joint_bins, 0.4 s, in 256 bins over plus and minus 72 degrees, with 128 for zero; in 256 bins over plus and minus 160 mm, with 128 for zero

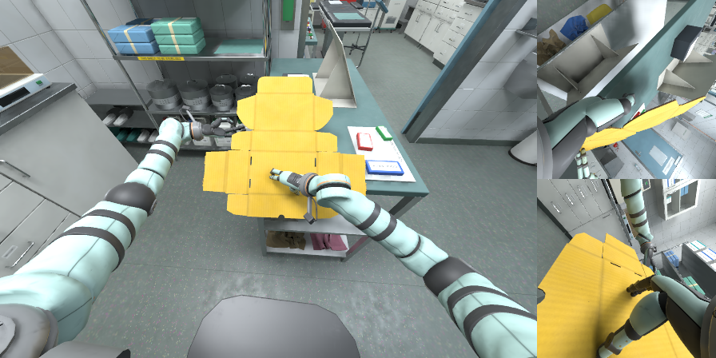R joints 42 30 -42 111 45 -61 14, 503 3 873, 45 12 -88, 39 86 32, 81, tips 12 -12 103, 18 89 104, 4 90 105. L joints 59 31 -5 38 140 -91 110, 676 193 988, 20 -84 50, -28 44 85, 8, tips 47 -69 70, 18 -89 104, 3 -90 105. Torso joints 226. Base. Camera 146 9 1344, 62 8 -78, 11 -99 -2

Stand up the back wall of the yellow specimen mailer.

128 128 128 128 128 128 128 235 128 130 128 128 128 128 127 127 128 127 121 125 138 119 141 129 28 128 128 128 128 128 128 128 128 128 128 128 128 128
